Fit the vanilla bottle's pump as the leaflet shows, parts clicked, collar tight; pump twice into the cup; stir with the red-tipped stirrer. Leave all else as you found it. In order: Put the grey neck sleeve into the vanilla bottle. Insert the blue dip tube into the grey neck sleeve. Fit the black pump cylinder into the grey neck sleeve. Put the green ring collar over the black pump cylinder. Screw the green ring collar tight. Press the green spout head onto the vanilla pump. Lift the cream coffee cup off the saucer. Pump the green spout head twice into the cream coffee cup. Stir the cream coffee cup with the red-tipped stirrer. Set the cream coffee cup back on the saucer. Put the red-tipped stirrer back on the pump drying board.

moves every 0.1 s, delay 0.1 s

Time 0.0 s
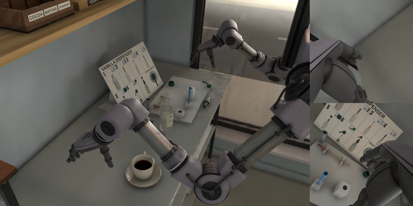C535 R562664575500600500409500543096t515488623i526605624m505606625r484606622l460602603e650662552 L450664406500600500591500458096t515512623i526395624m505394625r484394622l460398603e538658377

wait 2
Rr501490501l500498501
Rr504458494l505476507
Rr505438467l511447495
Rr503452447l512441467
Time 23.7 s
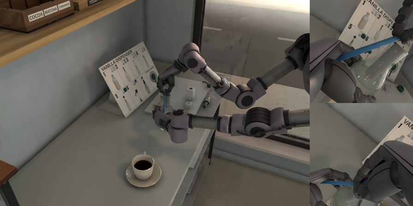C535 R512675523500599487403504525000t516540623i521551625m505556625r488543556l472540551e599674512 L514701524529526592595500470058t515490625i524418625m505416626r486416621l465422609e594660446

R502498504
R501491506500500500500
R501485508
R501481507500500501500t500507498i500498499m500492496
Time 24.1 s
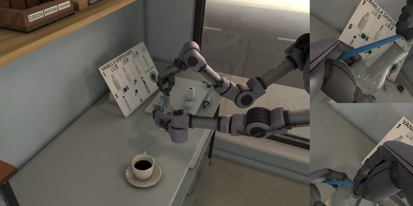C535 R512672524500599486403503525000t516540623i521552625m505556625r488543556l472540551e598673513 L513702523529526592595500470058t515490624i524418625m505416626r486416621l465422609e594660446

R501476506
R501470506501499500500t499504499i500500499m500494497
R501468504502496501500m500495497
R501471501504493502500
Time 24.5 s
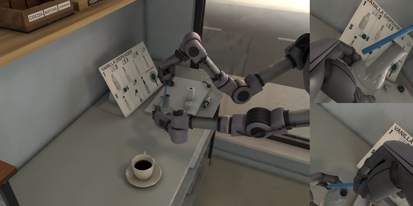C535 R513661527499599488403502523000t515539624i521552624m505555625r488543556l472540551e594667515 L513702523529526592595500470058t515490624i524418625m505416626r486416621l465422609e594660446

R501475499506489503500i500500501
R501477498508486504500
R502482497509485504500
R502486497509485504500
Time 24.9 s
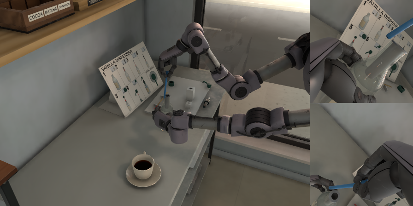C535 R513651527495600498400495505000t515539624i521552625m505555625r488543556l472540551e591663514 L513702523529526592595500470058t515490624i524418625m505416626r486416621l465422609e594660446

R502490497509485504500
R501493497508485505500
R501495496508484505500
R502496497509484505500
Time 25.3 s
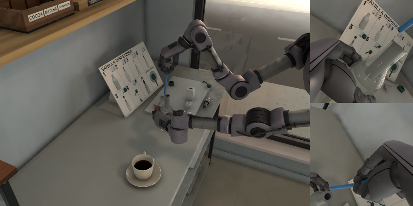C535 R513648526488599509402490482000t515539624i521552625m505555625r488543556l472540551e591663514 L513702523529526592595500470058t515489624i524418625m505416626r486416621l465422609e594660446

R502497497509484505500
R502498497509485504500
R502499497509485504500
R502498497508484504500
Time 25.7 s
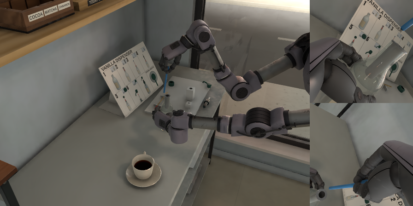C535 R514647525479596519410488459000t515539624i521552625m505555625r488543556l472540551e592664513 L513702523529526592595500470058t515490624i524418625m505416626r486416621l465422609e594660446

R502499498508484505500
R502498498509484505500
R502499498509484505500
R502499498509484504500
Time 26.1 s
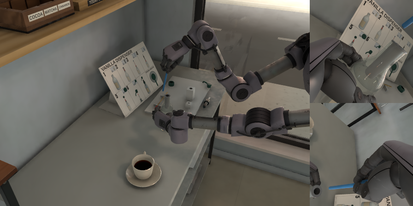C535 R514646524467591525423489438000t515539624i521552625m505555625r488543556l472540551e593666514 L513702523529526592595500470058t515489624i524417625m505416626r486416621l465422609e594660446

R502499498508485504500
R502499497508485504500
R502500498509485504500
R502501499508486504500
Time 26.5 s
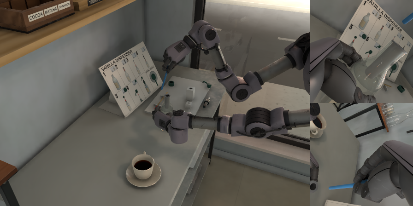C535 R514645523456585528439494421000t515539624i521552625m505555625r488543556l472540551e594667515 L513702523529526592595500470058t515489624i524417625m505416626r486416621l465422609e594660446

R502505499506488504500
R502509499505491503500
hold
R500503499
